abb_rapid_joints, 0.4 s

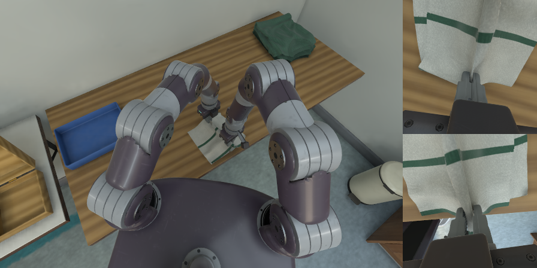R joints -20 46 32 90 -1 12 -25, 407 -61 72, 0 0 -100, 72 -70 0, 14. L joints -17 58 29 59 1 33 -117, 514 47 72, 0 -1 -100, -72 70 -1, 3. Torso joints 821. Base. Head 8 62. Camera 7 9 878, 46 7 -88, 14 -99 0
T_ROB_R: MoveAbsJ [-20.3,45.8,32.3,89.6,-0.9,12.1,-24.6], vmax, fine, tool0;
T_ROB_R: g_MoveTo 13.5;
T_ROB_L: MoveAbsJ [-17.2,57.5,29.4,59.5,0.7,33.2,-117.4], vmax, fine, tool0;
T_ROB_L: g_MoveTo 3.3;
Set_torso [821.1];
Set_base [0.0,0.0,0.0];
Set_head [8.1,62.0];

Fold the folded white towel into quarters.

T_ROB_R: MoveAbsJ [-20.3,49.0,32.7,87.3,-1.0,10.9,-24.5], vmax, fine, tool0;
T_ROB_R: g_MoveTo 7.6;
T_ROB_L: MoveAbsJ [-17.3,61.0,28.9,57.2,0.7,32.5,-117.4], vmax, fine, tool0;
T_ROB_L: g_MoveTo 0.0;
Set_base [0.0,0.1,0.0];
